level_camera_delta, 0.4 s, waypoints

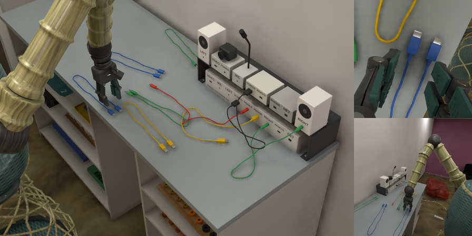R -315 1300 1517, 3 100 -3, -75 0 -66, 46. Base. Camera 2202, -3 68 73, 100 4 0

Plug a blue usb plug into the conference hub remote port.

R499525514504504502479 B500500500
